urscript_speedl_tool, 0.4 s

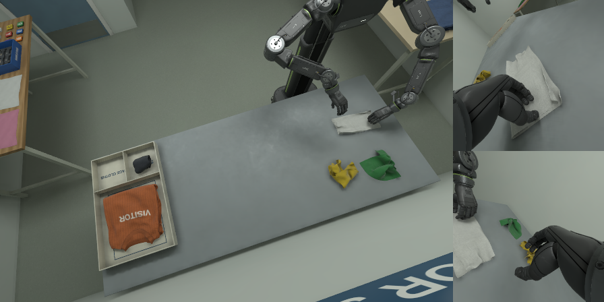R 531 985 594, 16 97 -21, 59 -26 -76, 41, tips 13 12 105, 18 65 105, 4 66 106, -10 66 102, -24 67 92. L 825 1173 632, -1 100 0, 95 0 32, 20, tips 13 -24 104, 18 -56 105, 3 -56 106, -10 -56 102, -23 -58 92. Base. Camera 1187, -6 93 35, 100 7 0

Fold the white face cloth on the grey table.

speedl(in_tool([-0.001, 0.000, 0.000, 0.00, 0.00, 0.00]), a=5) # right
rq_move(125) # right
set_thumb([0.000, 0.000, 0.000]) # right
set_index([0.000, 0.000, 0.000]) # right
set_middle([0.000, 0.000, 0.000]) # right
set_ring([0.000, 0.000, 0.000]) # right
set_little([0.000, 0.000, 0.000]) # right
speedl(in_tool([0.018, 0.053, 0.000, 0.00, -0.01, -0.09]), a=5) # left
rq_move(188) # left
set_thumb([0.000, 0.003, -0.001]) # left
set_index([0.000, 0.000, 0.000]) # left
set_middle([0.000, 0.000, 0.000]) # left
set_ring([0.000, 0.000, 0.000]) # left
set_little([0.000, 0.000, 0.000]) # left
set_base([0.000, 0.000, 0.000])
